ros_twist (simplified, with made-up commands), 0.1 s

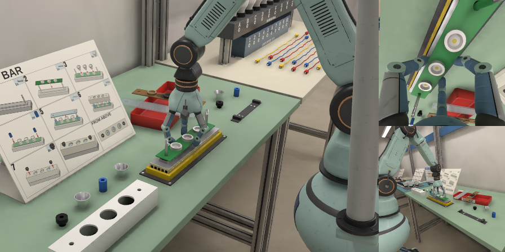R 391 43 50, 1 -2 -100, 100 -2 1, 55, tips 0 -38 146, 29 17 146, -29 17 146. Base. Camera -145 1024 647, 42 -79 -45, -87 -49 5

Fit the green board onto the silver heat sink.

twist: {linear: {x: 0.000, y: 0.000, z: -0.024}, angular: {x: 0.00, y: 0.00, z: 0.00}}
gripper: {position: 0.039}
thumb: {thumb_x: 0.000, thumb_y: 0.000, thumb_z: 0.000}
index: {index_x: 0.000, index_y: 0.000, index_z: 0.000}
middle: {middle_x: 0.000, middle_y: 0.000, middle_z: 0.000}
cmd_vel: {linear: {x: 0.000, y: 0.000}, angular: {z: 0.00}}
